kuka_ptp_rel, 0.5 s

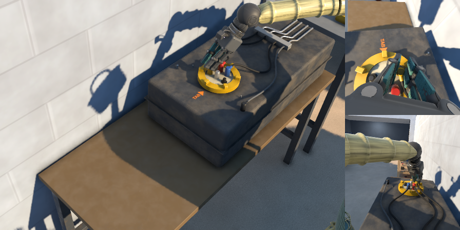R joints 137 69 46 107 112 51 -12, 763 -389 288, 43 38 -82, 65 -76 -1, 19. Torso joints 516. Base. Camera 503 867 1349, 20 -65 -73, -94 -35 5

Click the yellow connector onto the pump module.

PTP_REL {A1 0.28, A2 -0.21, A3 0.12, A4 -0.10, A5 0.28, A6 0.56, A7 0.17}
GRIP(30.6)
